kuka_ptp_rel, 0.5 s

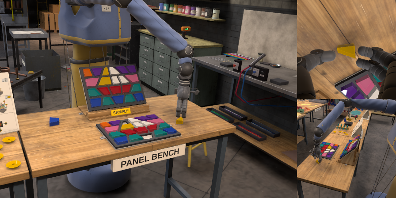R joints 95 7 -137 69 -47 18 -151, 913 -69 44, 2 -2 -100, 62 -78 2, 46, tips 0 -35 159, 15 33 160, -15 34 160. Torso joints 896. Base. Camera 1917 -1291 693, -68 65 -34, 68 74 6

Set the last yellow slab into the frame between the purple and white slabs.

PTP_REL {A1 0.27, A2 -0.59, A3 -2.16, A4 0.41, A5 2.41, A6 0.34, A7 -6.69}
GRIP(46.3)
